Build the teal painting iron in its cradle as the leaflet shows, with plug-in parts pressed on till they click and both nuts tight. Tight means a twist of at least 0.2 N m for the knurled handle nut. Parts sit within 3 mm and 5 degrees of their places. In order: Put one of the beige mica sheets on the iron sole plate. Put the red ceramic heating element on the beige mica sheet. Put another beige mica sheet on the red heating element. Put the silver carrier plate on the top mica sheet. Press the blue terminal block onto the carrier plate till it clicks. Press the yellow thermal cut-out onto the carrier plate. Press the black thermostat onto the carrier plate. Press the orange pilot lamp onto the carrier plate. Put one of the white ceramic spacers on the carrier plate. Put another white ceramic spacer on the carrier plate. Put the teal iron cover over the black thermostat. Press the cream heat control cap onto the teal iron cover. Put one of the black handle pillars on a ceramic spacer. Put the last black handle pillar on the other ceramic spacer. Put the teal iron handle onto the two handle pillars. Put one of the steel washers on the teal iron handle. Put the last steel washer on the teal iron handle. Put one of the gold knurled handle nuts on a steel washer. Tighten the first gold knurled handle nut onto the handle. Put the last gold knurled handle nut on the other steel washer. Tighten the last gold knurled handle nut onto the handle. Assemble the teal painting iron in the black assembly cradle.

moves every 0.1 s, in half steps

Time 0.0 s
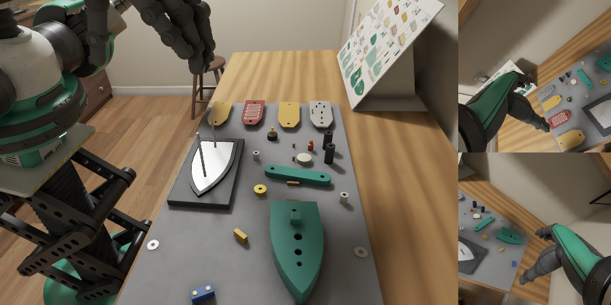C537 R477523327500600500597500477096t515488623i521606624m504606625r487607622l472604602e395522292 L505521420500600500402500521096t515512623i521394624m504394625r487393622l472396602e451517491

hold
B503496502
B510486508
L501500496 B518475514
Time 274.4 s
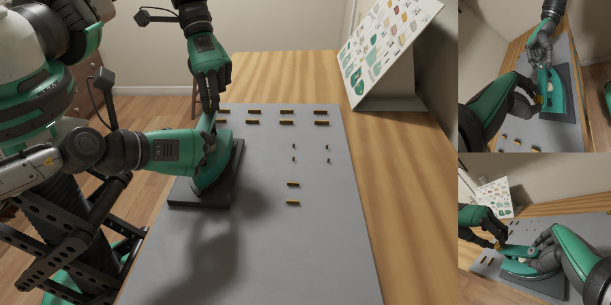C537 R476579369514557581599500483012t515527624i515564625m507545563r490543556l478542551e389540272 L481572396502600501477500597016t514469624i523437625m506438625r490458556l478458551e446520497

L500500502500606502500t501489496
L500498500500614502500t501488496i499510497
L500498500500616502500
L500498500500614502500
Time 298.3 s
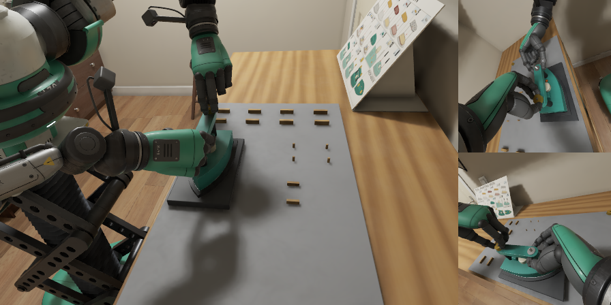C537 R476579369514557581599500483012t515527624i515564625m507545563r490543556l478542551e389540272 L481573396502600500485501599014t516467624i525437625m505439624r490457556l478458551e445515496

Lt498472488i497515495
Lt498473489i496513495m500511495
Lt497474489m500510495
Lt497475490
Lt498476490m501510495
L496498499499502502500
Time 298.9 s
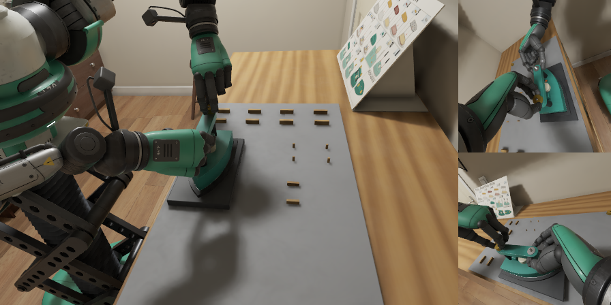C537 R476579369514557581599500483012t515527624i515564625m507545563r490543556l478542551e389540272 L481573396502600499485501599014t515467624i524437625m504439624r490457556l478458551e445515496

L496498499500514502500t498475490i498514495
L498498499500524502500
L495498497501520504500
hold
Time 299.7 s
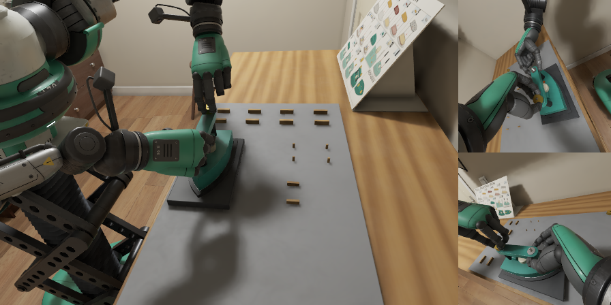C537 R476579369514557581599500483012t515527624i515564625m507545563r490543556l478542551e389540272 L481572396502600499498501600014t515467624i525437625m505439624r490457556l478458551e446518496

L496498499500524502500
L496498499500520502500
hold
hold
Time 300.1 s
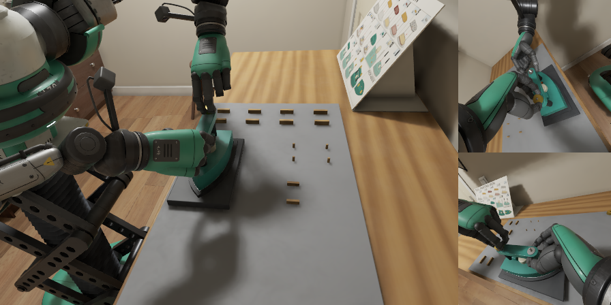C537 R476579369514557581599500483012t515527624i515564625m507545563r490543556l478542551e389540272 L481572396502600499509501600014t515467624i525437625m505439624r490457556l478458551e448519495

hold
hold
L495498497500516502500
L495498497500526502500
L496498499501520504500
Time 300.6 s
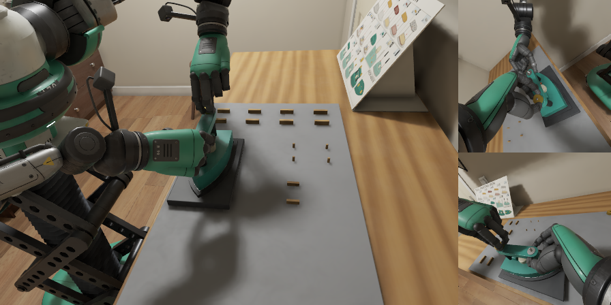C537 R476579369514557581599500483012t515527624i515564625m507545563r490543556l478542551e389540272 L481572396502600499518500598014t515467624i525437625m505439624r490457556l478458551e449521493

hold
Lt496476490i496515494
L493498498500502502500
hold
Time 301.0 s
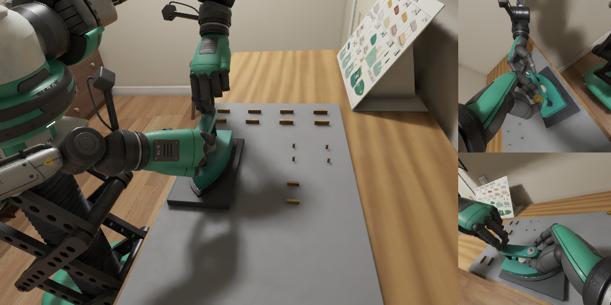C537 R476579369514557581599500483012t515527624i515564625m507545563r490543556l478542551e389540272 L481573396502600499521500598014t515467624i524437625m505439624r490457556l478458551e450521493

hold
L494498499500514502500t497474489i497516494e505498488
L494498499500526502500
L496498499501522504500
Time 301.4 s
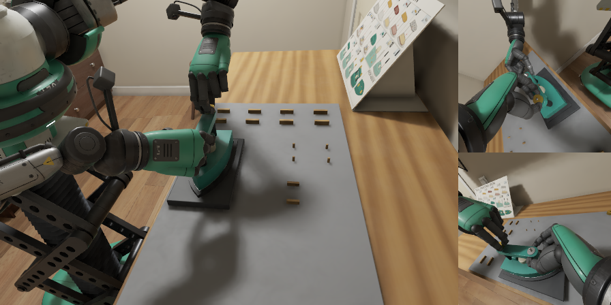C537 R476579369514557581599500483012t515527624i515564625m507545563r490543556l478542551e389540272 L481572396502600499531500595014t516467624i524437625m505439624r490457556l478458551e450521492

L496498499
hold
hold
hold
L494498499500514502500t496474489i498517494m501510495
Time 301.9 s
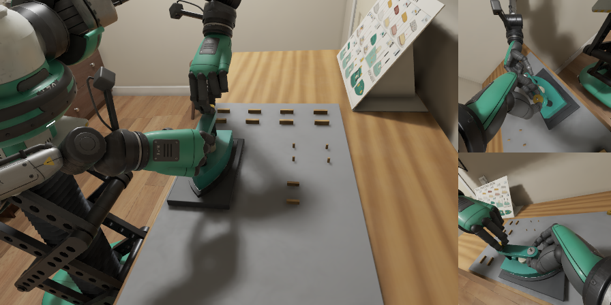C537 R476579369514557581599500483013t515527624i515564625m507545563r490543556l478542551e389540272 L481572396502600499534500594014t516467624i524437625m505439624r490457556l478458551e451522491

L494498499502526501500
L494498499502522501500
Rt502521494
Lt493474489
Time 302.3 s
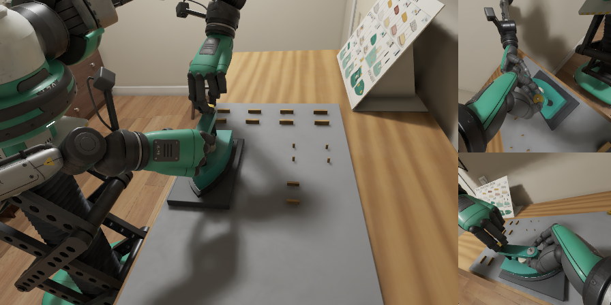C537 R476579369514557581599500483013t515527624i515564625m507545563r490543556l478542551e389540272 L481572396503600499544500590014t517467624i525437625m505440624r490457556l478458551e453522489

L492498500501502504500
hold
L494498499t493475490i496516494m501508496
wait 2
L494498499500508502500
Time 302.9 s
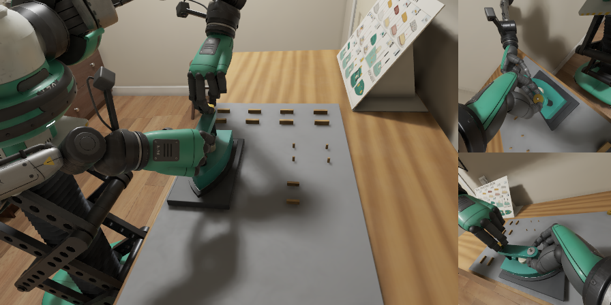C537 R476579369514557581599500483013t515527624i515564625m507545563r490543556l478542551e389540272 L481572396502600499544500590014t517467624i524436625m505440624r490457556l478458551e453523488

L494498499500514502500
L494498499501512504500t492475489i497517493
hold
hold
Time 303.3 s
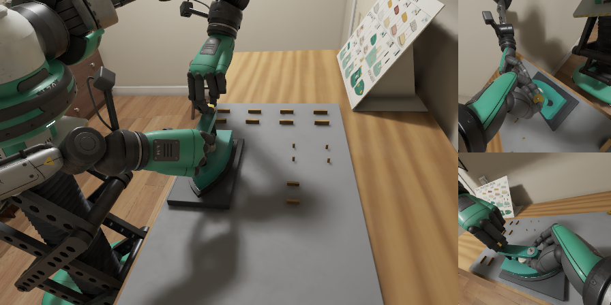C537 R476579369514557581599500483013t515527624i515564625m507545563r490543556l478542551e389540272 L481572396502600499549500587014t517467624i524436625m505440624r490457556l478458551e453523487

L492498500t491474488i497519493m501508496
Lt492472487m501509495
hold
Lt497479492i498515494m501507496
Lt497493498i499505499m501502499
Lt500501500i500499500m500499500
Lt499501500i500499500m500498500
Lt499502500i500498500m500497500
Lt499501500i500497500m500497500
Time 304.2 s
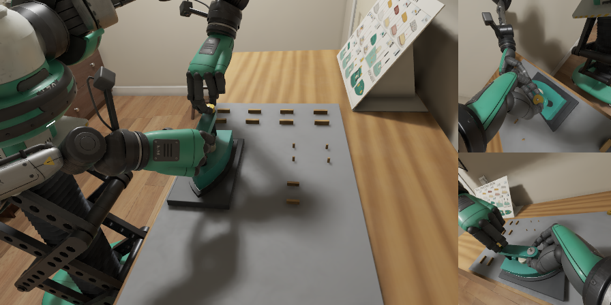C537 R476579369514557581599500483012t515527624i515564625m507545563r490543556l478542551e389540272 L481572396502600499550500587020t517471624i524434625m505438625r490457556l478458551e454523487

Lt499505499i500494500m500494500r500501501l500501501
Lt498507499m501491500r500501502l500500503
Lt498507500i500497500m501493501r500502506l501502505
Rt502519494i503483494 Lt499503500r500501504l500501503
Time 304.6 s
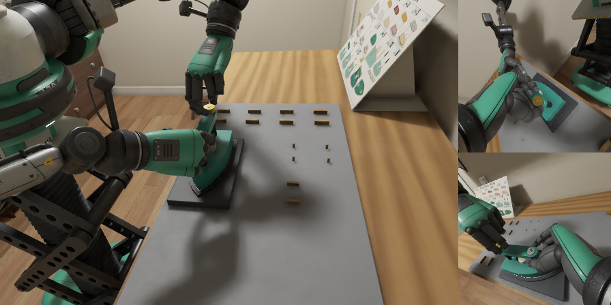C537 R476579369514557581599500483012t515527624i515564625m507545563r490543556l478542551e389540272 L481572396501600499550500587033t516477624i524429625m505429625r490458558l478459554e454523487

Lr500503504l501502505
L502498500t500499500m501500500r500502503
L502498500500494500500r500501503e497490503
Rt503521493i503480493 L502496501500460500500r500500502l500500502e481482525
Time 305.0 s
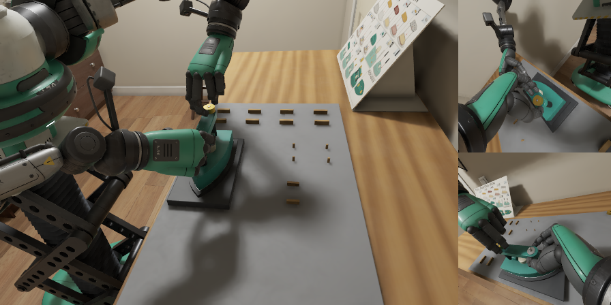C537 R476579369514557581599500483012t515527624i516565625m507545563r490543556l478542551e389540272 L481572396501600499548500587034t515478624i524429625m506429625r491461563l479461559e453522487

L500496502500422500500r500500502
Rt502522493 L499496502500402500500r500500502
L496498501498400500500e456452538
L496496499498406499500r500499501
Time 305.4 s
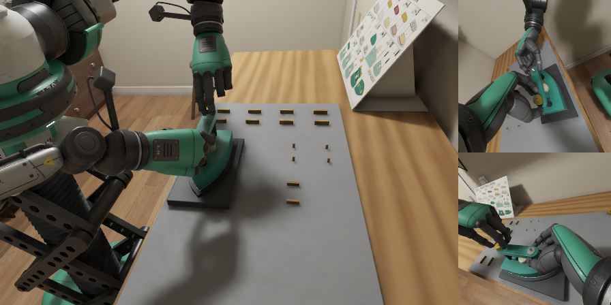C537 R476579369514557581599500483012t515528624i515565625m507545563r490543556l478542551e389540272 L481572396500600500488500599034t515477624i524429625m506429625r491461565l478461560e446516496

L498496499498414499500
L498500499500416500500
L498502499500416500500e500472482
L498500499500414500500e516490471
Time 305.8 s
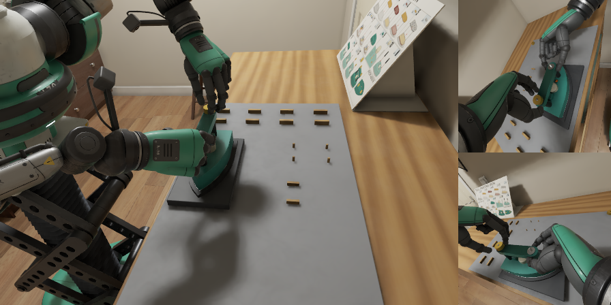C537 R476579369514557581599500483012t515528624i515565625m507545563r490543556l478542551e389540272 L480572396500600500433501574034t515477624i524429625m506429625r491460566l479461560e442506495

Rt502520493 L500500500500406500500
L501500498500406498500
L500500498501438498500
Rt503521493
